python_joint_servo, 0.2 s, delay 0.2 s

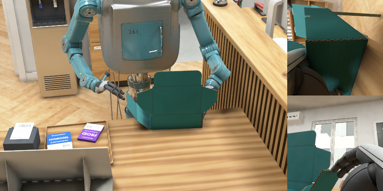R joints -27 20 -9 113 -24 25 71, 355 -136 894, 56 74 -38, 68 -15 72, 60, tips 15 10 124, 21 84 125, 4 84 125. L joints 9 22 -6 101 64 -60 -106, 492 197 829, 69 -8 -72, 7 100 -4, 3, tips 11 -41 122, 20 -59 124, 4 -60 124. Torso joints 329. Base. Camera 2027 -306 1913, -84 14 -52, 17 99 -1
right.servo_j([-0.468, 0.347, -0.151, 1.973, -0.421, 0.440, 1.245])
right.gripper.move(0.060)
right.move_thumb(0.015, 0.010, 0.124)
right.move_index(0.021, 0.084, 0.125)
right.move_middle(0.004, 0.084, 0.125)
left.servo_j([0.154, 0.392, -0.106, 1.765, 1.112, -1.043, -1.857])
left.gripper.move(0.003)
left.move_thumb(0.011, -0.041, 0.122)
left.move_index(0.020, -0.059, 0.124)
left.move_middle(0.004, -0.060, 0.124)
torso.move(0.329)
base.move(0.000, 0.000, 0.000)

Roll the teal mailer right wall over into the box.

right.servo_j([-0.345, 0.351, -0.121, 1.839, -0.511, 0.583, 1.086])
right.move_thumb(0.015, 0.009, 0.124)
left.servo_j([0.160, 0.387, -0.115, 1.726, 1.117, -1.039, -1.883])
left.gripper.move(0.000)
left.move_thumb(0.019, -0.064, 0.110)
left.move_index(0.020, -0.043, 0.117)
left.move_middle(0.005, -0.052, 0.121)
